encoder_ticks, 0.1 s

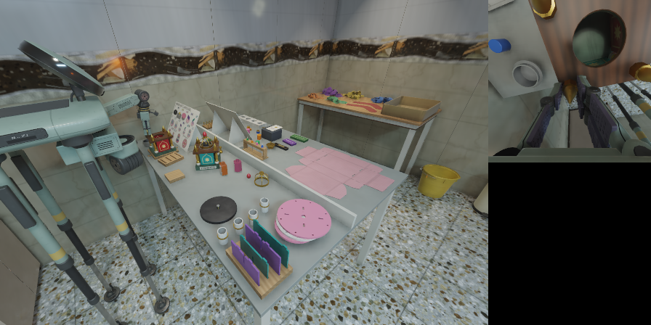R joints -114 109 76 98 73 107 28, 430 436 154, -11 5 -99, -26 -97 -1, 23. Torso joints 573. Base. Camera 179 -1041 663, 50 70 -51, 80 -60 -4
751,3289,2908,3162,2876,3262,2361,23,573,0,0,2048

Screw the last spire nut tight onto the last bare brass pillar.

751,3289,2908,3162,2876,3262,2361,34,573,0,0,2048
